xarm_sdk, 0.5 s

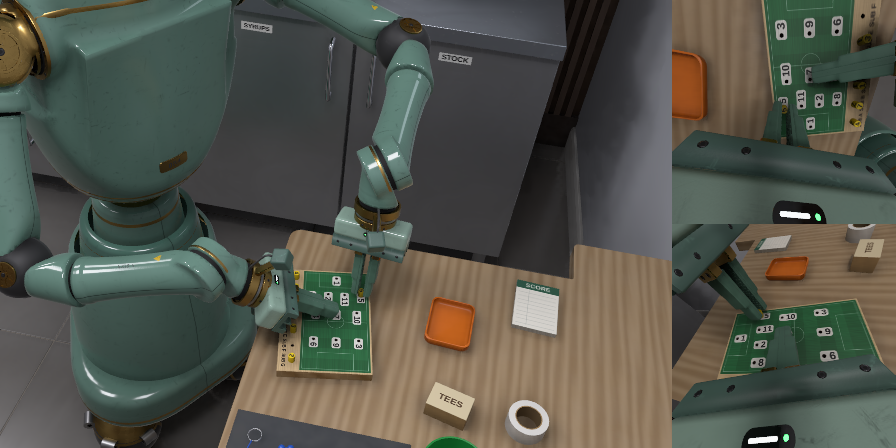R 578 -19 31, 54 69 -49, 79 -61 1, 0. L 583 49 36, 12 -22 -97, -89 -46 0, 8. Camera 1072 -582 928, -48 54 -69, 70 71 7
right.set_servo_cartesian([577.6, -19.3, 30.5, 179.2, -60.9, 53.1])
right.set_gripper_position(0)
left.set_servo_cartesian([582.8, 49.0, 36.2, -179.7, -14.6, -62.6])
left.set_gripper_position(65)

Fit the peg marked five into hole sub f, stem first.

right.set_servo_cartesian([577.1, -19.5, 23.3, 179.9, -59.9, 52.5])
left.set_servo_cartesian([583.0, 49.1, 56.0, -179.8, -14.6, -62.6])
left.set_gripper_position(0)
